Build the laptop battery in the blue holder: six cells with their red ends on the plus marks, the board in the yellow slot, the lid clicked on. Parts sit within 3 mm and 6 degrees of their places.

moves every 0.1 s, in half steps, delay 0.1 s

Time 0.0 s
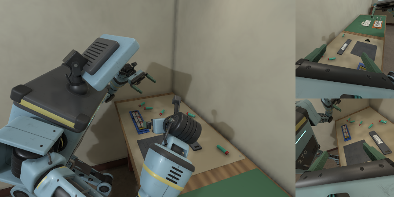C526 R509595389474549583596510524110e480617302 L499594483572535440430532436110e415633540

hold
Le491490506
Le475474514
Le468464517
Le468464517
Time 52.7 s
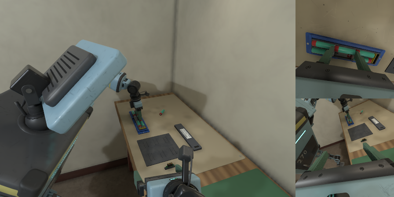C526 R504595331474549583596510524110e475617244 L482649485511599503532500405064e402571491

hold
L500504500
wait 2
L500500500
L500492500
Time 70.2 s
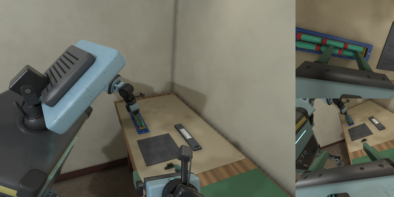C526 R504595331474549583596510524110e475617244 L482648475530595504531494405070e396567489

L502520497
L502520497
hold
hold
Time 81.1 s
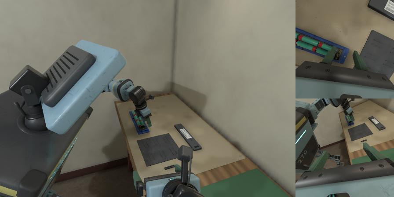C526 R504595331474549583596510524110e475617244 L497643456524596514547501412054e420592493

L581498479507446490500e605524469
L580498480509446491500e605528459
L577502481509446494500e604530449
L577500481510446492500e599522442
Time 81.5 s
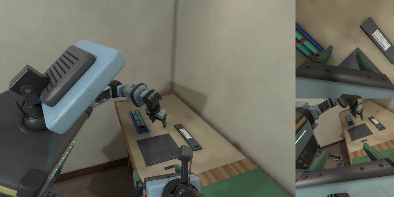C526 R504595331474549583596510524110e475617244 L516642451520593529581501442074e443599486

L577498478512448494500e594516436
L575498477511448495500e591498430
L574500478511446495500e588480423
L575500480512446496500e585472413
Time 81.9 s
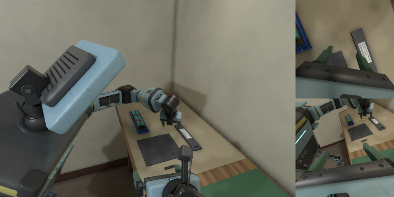C526 R504595331474549583596510524110e475617244 L533642447508590542598501479074e465601472

L574502478511448498500e579468404
L564506479510454500500e564472406
L556510483508460499500e554482406
L544518487507470500500
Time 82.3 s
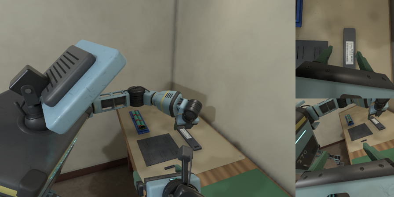C526 R504595331474549583596510524110e475617244 L547643442491586550599501517074e482595452

L531526490504478501500
L518526495503488500500
hold
L502504501
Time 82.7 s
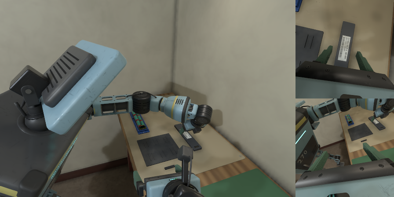C526 R504595331474549583596510524110e475617244 L553647440483585551595500531074e489596436

hold
hold
L500502500500500500497
L498512503
L495524507
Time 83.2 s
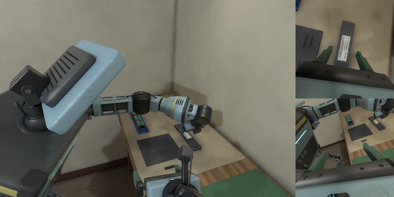C526 R504595331474549583596510524110e475617244 L553648440484585551595500531074e489597436

L495528507500498500491
L498526503500498500485
L500516500
hold
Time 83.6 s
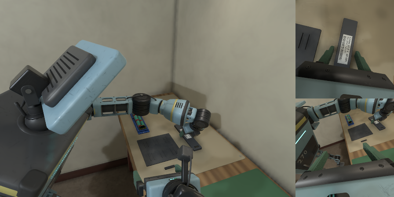C526 R504595331474549583596510524110e475617244 L553653441483585550595500532059e488599436

hold
L500500500499500502460
L500500500500500500460
L500500500500500500460
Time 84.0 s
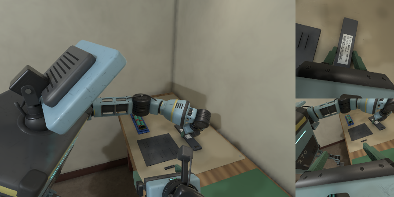C526 R504595331474549583596510524110e475617244 L553654441483585550595500532048e488600436

L499500502500500500490
L500498500500500500490
L500492500500500500490
L500480500
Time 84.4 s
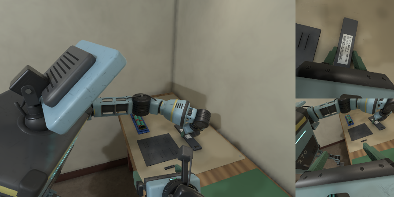C526 R504595331474549583596510524110e475617244 L553653441483585550595500532048e488600436

L496458502
L490442508
L463450521e474464562
L436466538e456460594
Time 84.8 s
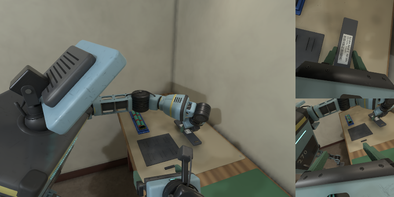C526 R504595331474549583596510524110e475617244 L551644442484585550595500531048e488596439

L416480551e441452605
L402492556e430450603
L394498560e421460599
L390502562e412484594
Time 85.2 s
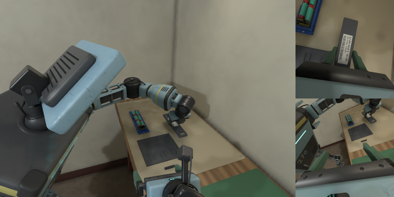C526 R504595331474549583596510524110e475617244 L532640454484585551595499531048e476586460

L390502562e406500588
L392502563499500502500e400506579
L392500563
L390500562
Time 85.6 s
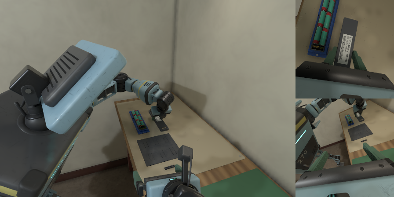C526 R504595331474549583596510524110e475617244 L509640467484585550595499531048e456585479

L394502560
L402502556
L419504546
L443510533500498500500
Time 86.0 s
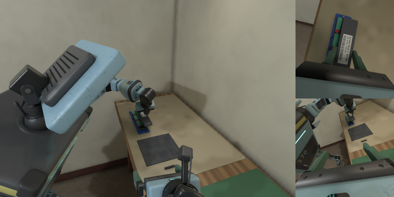C526 R504595331474549583596510524110e475617244 L486641480484585550595499531048e431589491

L465514522
L486514510
L496512502
L500508500
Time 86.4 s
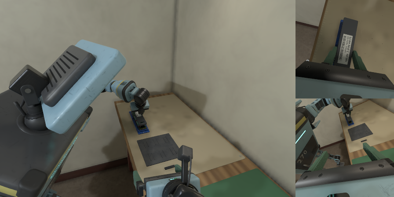C526 R504595331474549583596510524110e475617244 L480643484484585550595499532048e421591493

L500504500
hold
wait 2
L501506498
L500510497
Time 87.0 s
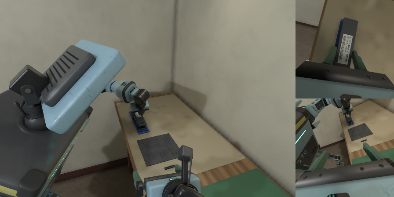C526 R504595331474549583596510524110e475617244 L480644484484585550595500532048e421591493

L498512499502502501500
L500512500
L500512500500500500500
L500512500
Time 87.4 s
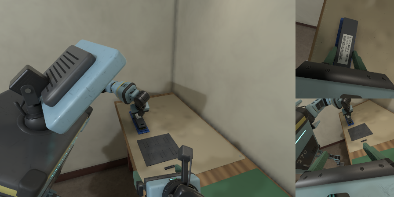C526 R504595331474549583596510524110e475617244 L480647484484584551595500531048e422592493

L500512500
L500512500
hold
L500502500
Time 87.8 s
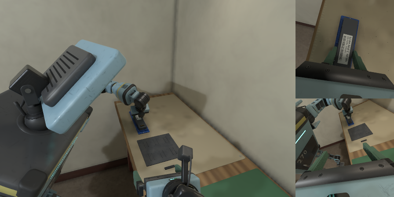C526 R504595331474549583596510524110e475617244 L480649484483585551595500531048e422592493

hold
hold
hold
L500502500500500500510
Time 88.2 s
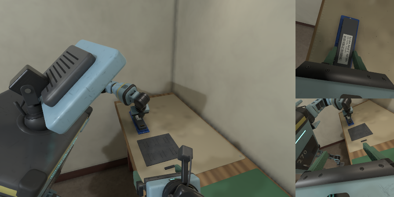C526 R504595331474549583596510524110e475617244 L480649484483585551595500531048e422592493

L500502500500500500509
hold
hold
L500494500
L500484500
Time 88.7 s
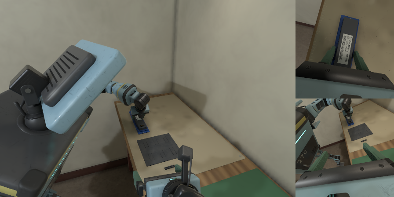C526 R504595331474549583596510524110e475617244 L480650484483585551595500531057e422592493

L500480500
L500486500
hold
hold
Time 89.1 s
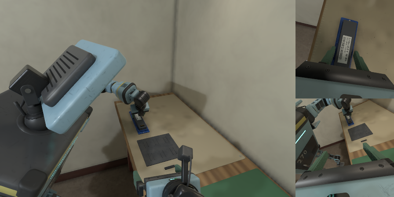C526 R504595331474549583596510524110e475617244 L480646484484585551595500531057e422592493

L500500500500500500469
hold
hold
hold
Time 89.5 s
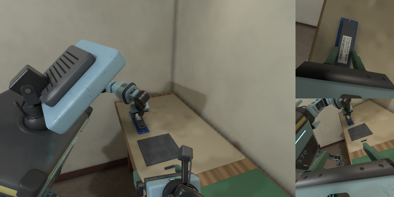C526 R504595331474549583596510524110e475617244 L480646484484585551595500531036e422592493

hold
L500508500
L500516500
L500522500
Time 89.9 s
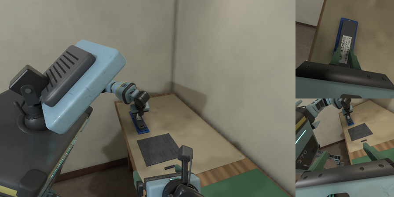C526 R504595331474549583596510524110e475617244 L480647484484585551595500531026e422592493

L500532500
L500534500
hold
hold
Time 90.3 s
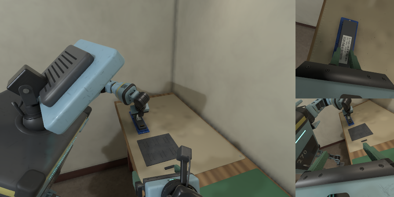C526 R503595330474549583596510524110e475617244 L480648484484584552595499531026e423592493

L500514500
L500496500
L500474500
L500458500498500499540
